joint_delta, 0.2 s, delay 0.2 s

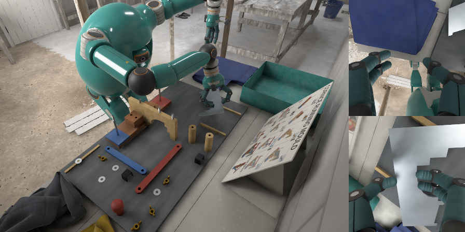R joints 105 47 -69 95 -111 89 45, 592 -82 70, 31 -6 -95, -86 -44 -26, 33, tips 0 -26 131, 12 23 131, -12 26 131. L joints 112 80 -59 119 -70 100 -23, 428 216 204, 0 -1 -100, 0 -100 1, 60, tips 0 39 145, 12 -38 147, -12 -38 147. Torso joints 380. Base. Camera 785 -827 686, -36 65 -67, 88 47 -2

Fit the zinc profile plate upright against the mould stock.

R508505499539451456453485t500521487i500483492m500482491 L500500500500500500500501t500500500i500500500m500500500 B500500500
